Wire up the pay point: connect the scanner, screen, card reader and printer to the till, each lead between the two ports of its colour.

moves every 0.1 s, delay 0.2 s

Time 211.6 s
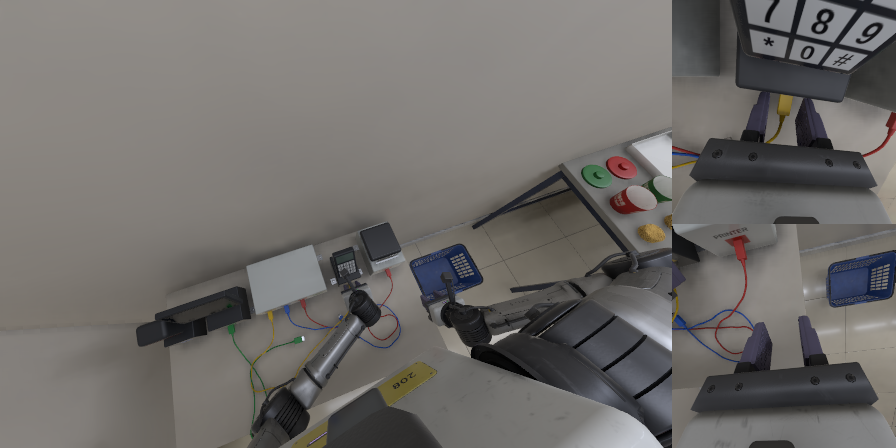C569 R574697257486591540594500533036e644609260 L512722268485589543595500533035e466662188

L501474487500502500500
L497471482500506500500e484502484
L490478479500511501500e472501484
R499500500 L482489480500516501500
L477498482499519500500
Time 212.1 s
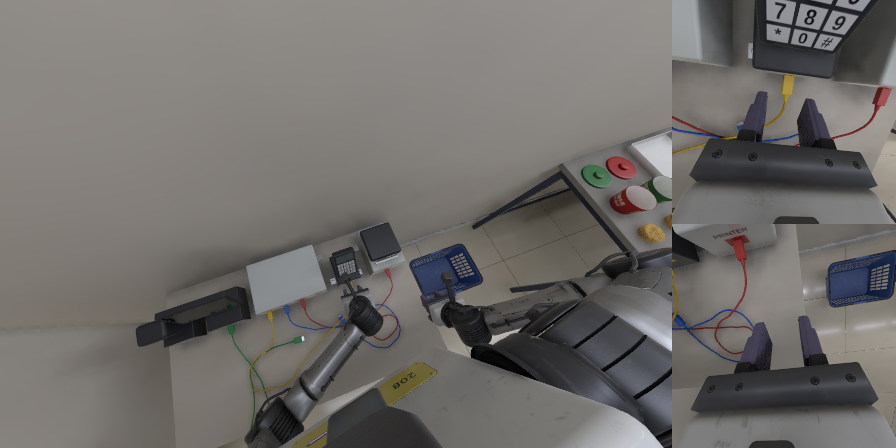C569 R574697257486591540594500533036e644609260 L512713263487589543596500529040e463663183

L476503483499520500500
L476505484500519500500
L477505484500519500500
L477505483499519500500
L476505483499519500500e457487498
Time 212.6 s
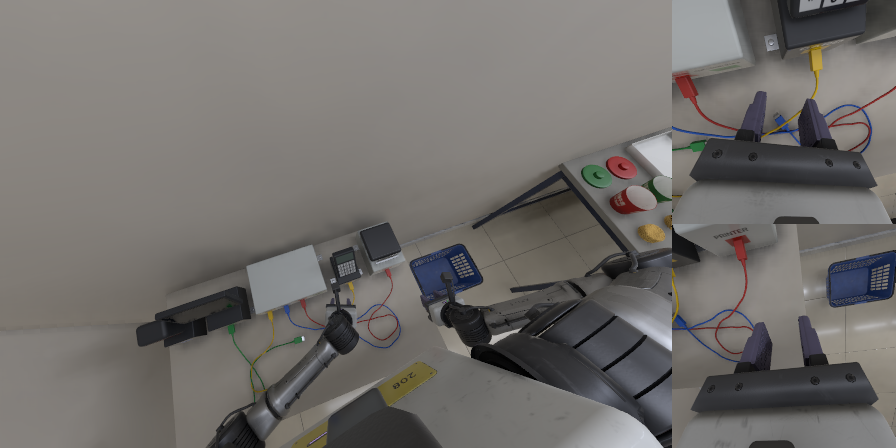C569 R574697257486591540594500533036e644609260 L500711253502589545600500494042e442661177

L476505483499519500500e457485499
L476504484500519500500e460483499
L476504483500519500500e462482499
L477504483500519500500
L476505483499519500500
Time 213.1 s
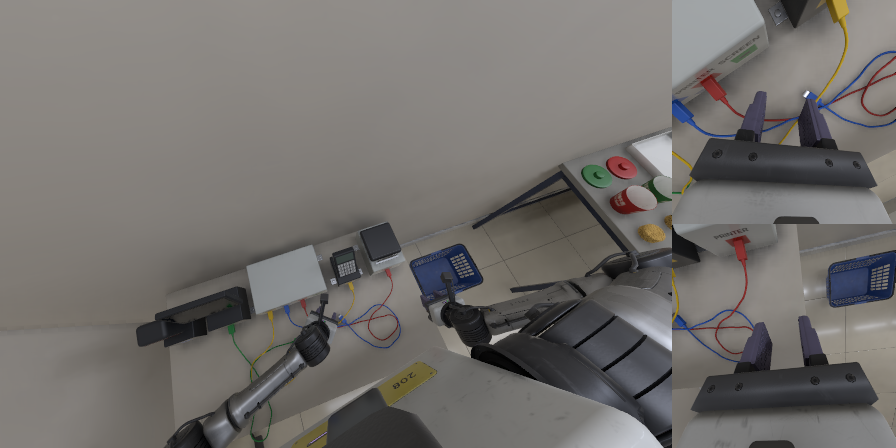C569 R574697257486591540594500533036e644609260 L488713244517590541592501460042e420654175

L477505483499519500500
L476504483499519500500
L476504482500519500500
L476504482500519500500
L476505482499519500500
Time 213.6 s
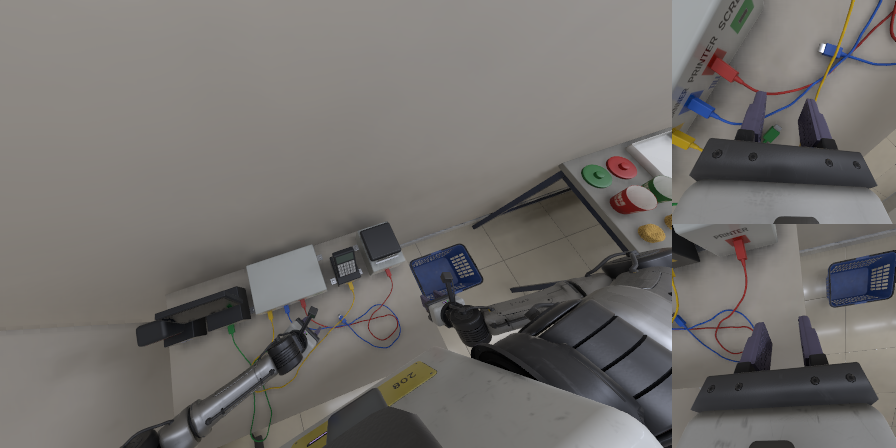C569 R574697257486591540594500533036e644609261 L475716235530590532573500431042e403644175

L476505483499519501500
L476505483500519500500
L477504482499518500500e480477513
L478504483499517500500e482478515
L482503488500514500500
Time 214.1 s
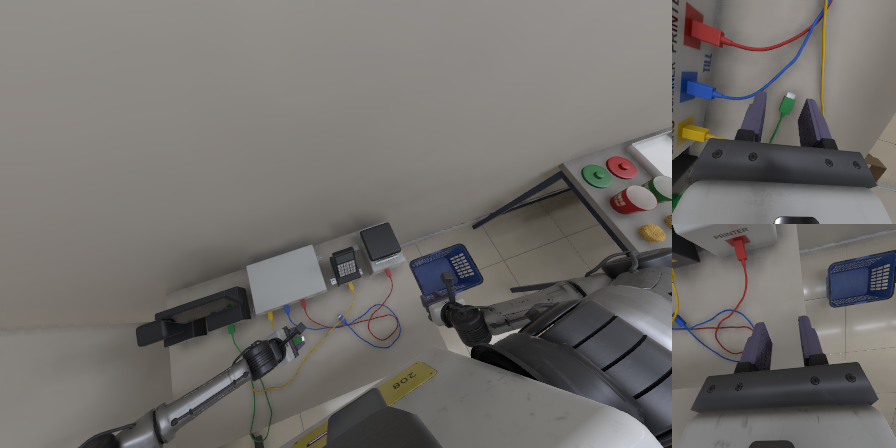C569 R574697257486591540594500533036e644609261 L463718225538590520545501411042e390632178

L488502491500510500500
L494501495
L498501498499502500500
hold
hold
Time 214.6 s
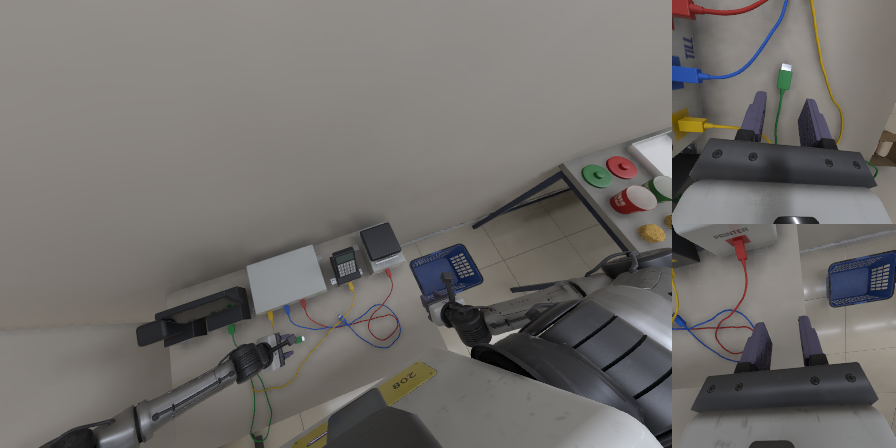C569 R574697257486591540594500533036e644609260 L456719220541590512528500404042e384624183

hold
L506507502
L511514504
L515522505501500500500
L513526505
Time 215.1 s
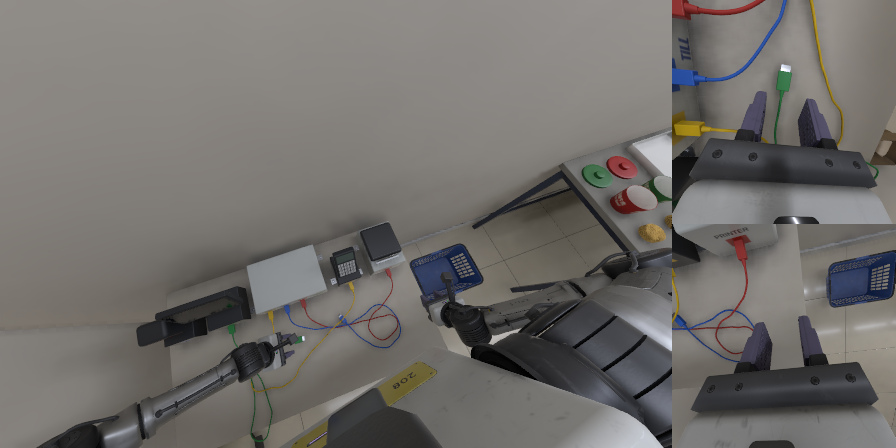C569 R574697257486591540594500533036e644609261 L457721221541590511528499404042e384625184

L508524502
L502517501
L499508500
hold
L500501500
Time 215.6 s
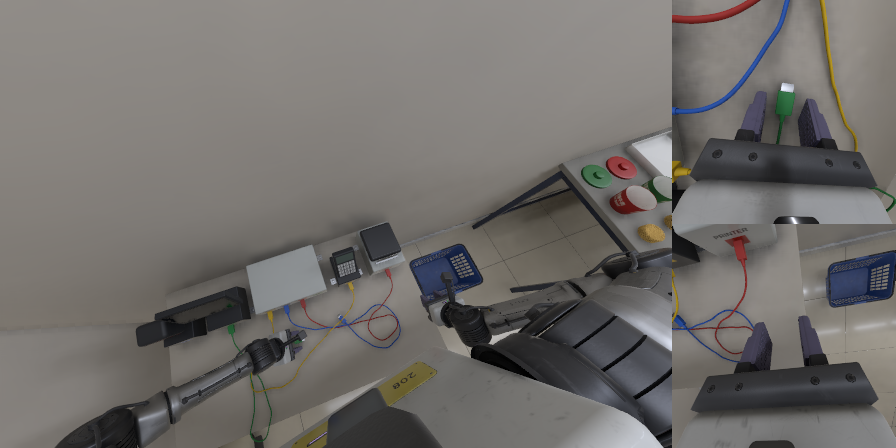C569 R574697257486591540594500533036e644609260 L461732222541590512528500404042e391633187

L500501500500500500460
L500501500500500500460
L500501500500500500460
hold
hold
L500501500500500500467
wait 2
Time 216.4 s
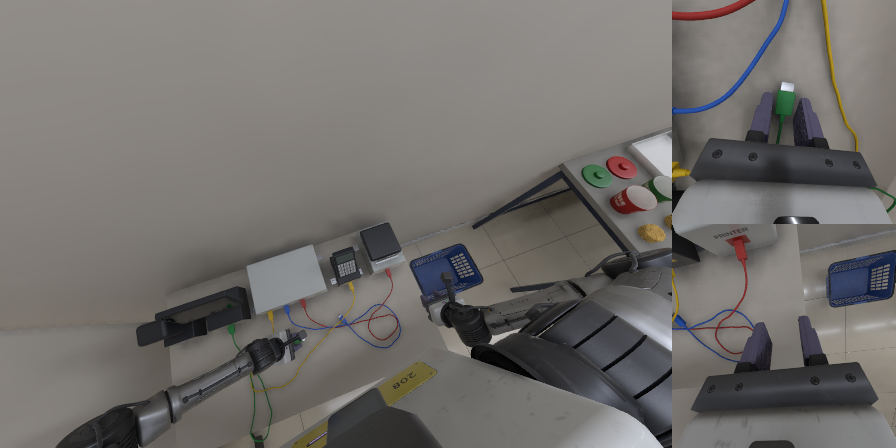C569 R574697257486591540594500533036e644609260 L461732222541590512528500404023e392633188

hold
hold
L501492500
L501482500500499500500
L501469502500497500500
L502462503500495500500
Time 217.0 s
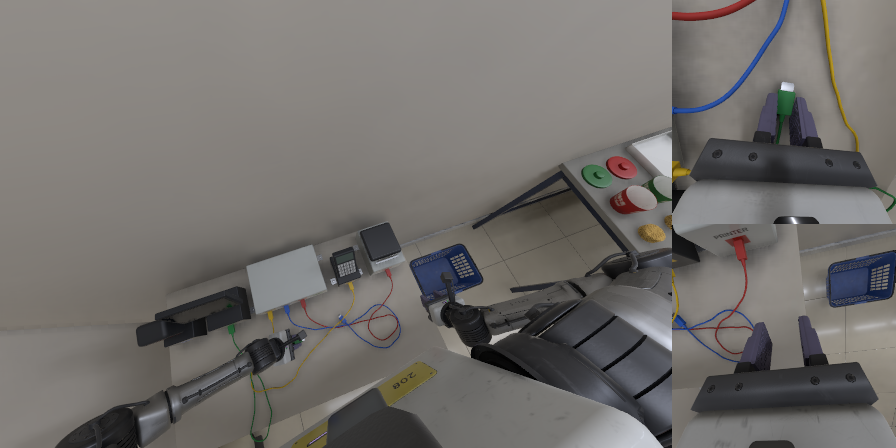C569 R574697257486591540594500533036e644609260 L461731222541590512527500404019e391633187

L506464506500490500500
L510473509500484500500
L512482511501480500500
L512488512501480500500
L511493512500480500500
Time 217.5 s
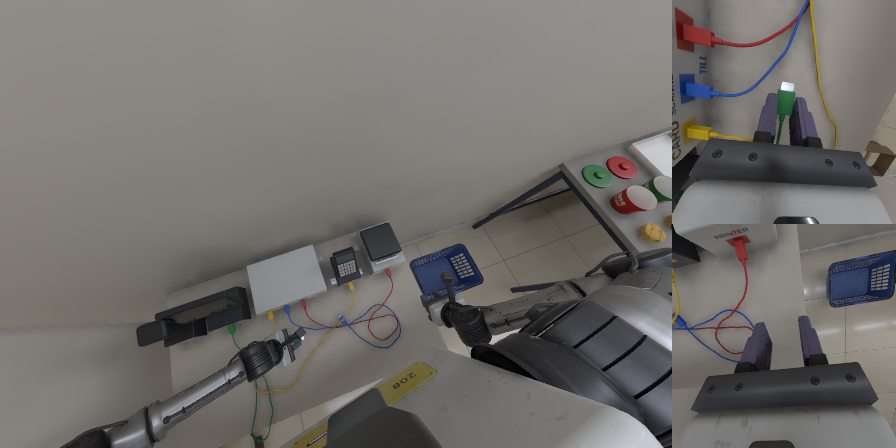C569 R574697257486591540594500533036e644609260 L463716224539591516538500408019e387629179

L511496512500480500500
L511498511501480500500
L511499510501481500500
L511500511501481500500
L510500511500480500500e520516494
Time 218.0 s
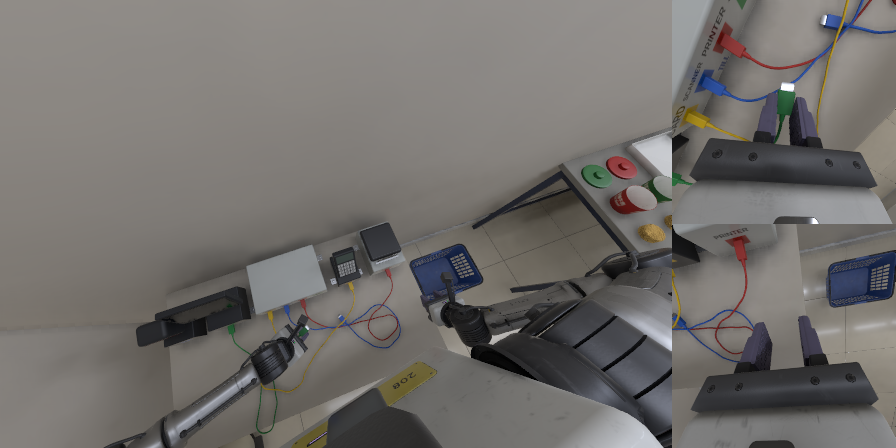C569 R574697257486591540594500533036e644609260 L469711231529591531571501430019e395637172

L510500511500480500500
L510499511501481500500
L511500510501481500500
L511500510500480500500
L510500511500480500500
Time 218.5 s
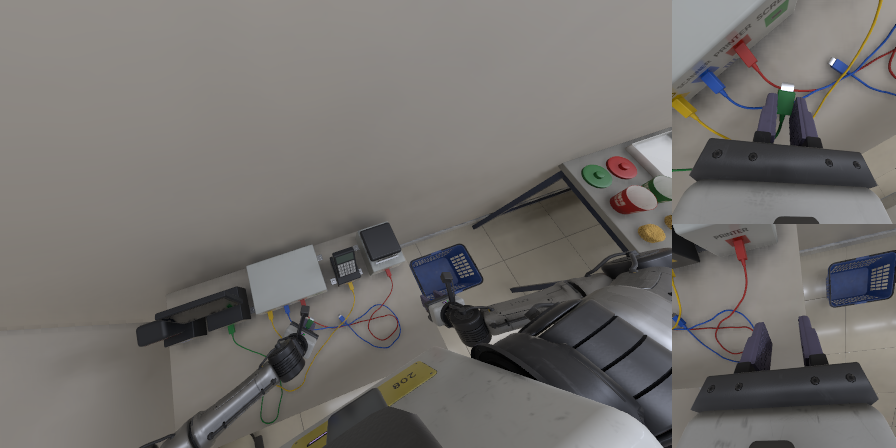C569 R574697257486591540594500533036e644609260 L475711236517590540591501459019e406646168

L510499510500480500500
L510499509500481500500
L510500510501481500500e528512501
L510501511501481500500
L510502511500481500500
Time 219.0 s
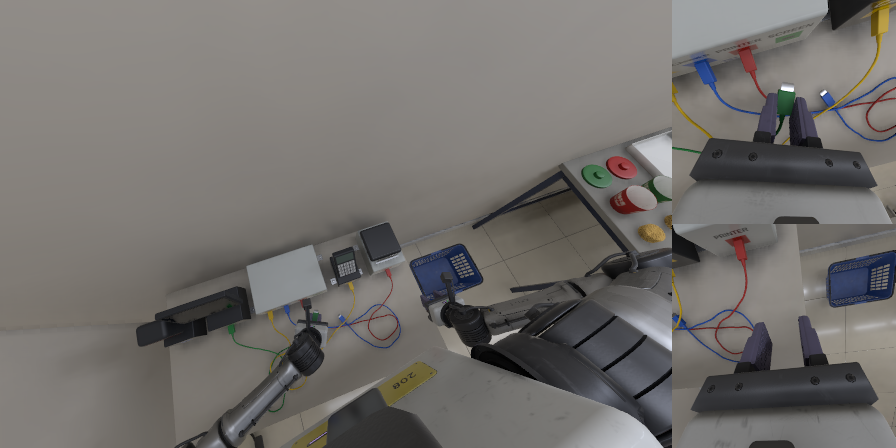C569 R574697257486591540594500533036e644609260 L480710242502590543600500494019e421654166

L509507511500480500500
L508513512500482500500
L504522513500488500500
L499528513500495500500
L495522514e503502514
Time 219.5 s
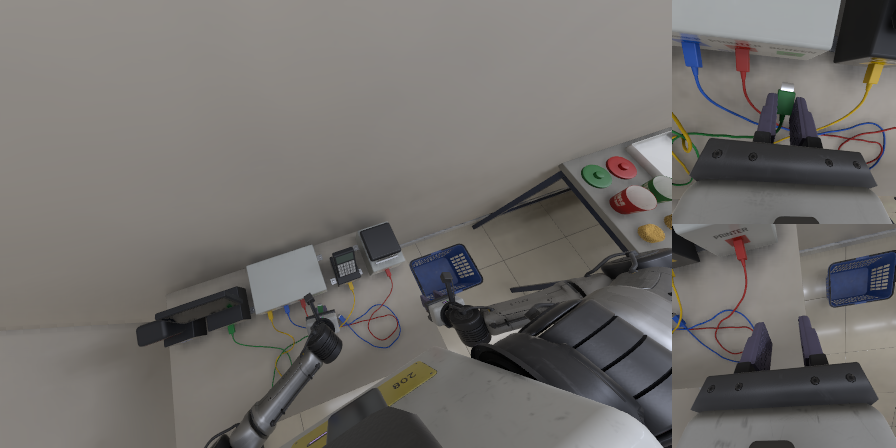C569 R574697257486591540594500533036e644609260 L484713247488590542597500526019e437660167

L495511513e498501513
L497503509
L499501503
hold
hold
